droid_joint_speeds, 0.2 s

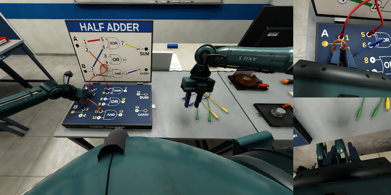R joints 97 67 -105 117 -74 90 -118, 328 -276 156, -32 9 -94, -23 -97 -1, 34. L joints 71 50 -92 88 64 -35 22, 602 222 65, 57 -30 -77, -46 -89 0, 13. Torso joints 410. Base. Head -13 50. Camera 104 -18 533, 63 -15 -77, -23 -97 0

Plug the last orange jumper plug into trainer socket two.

[0.00, 0.00, 0.00, 0.01, 0.00, 0.00, 0.00, 0.54, -0.01, 0.01, 0.00, 0.03, -0.05, 0.00, 0.04, 0.73, 0.000, 0.000, 0.000, 0.00, 0.00, 0.00]
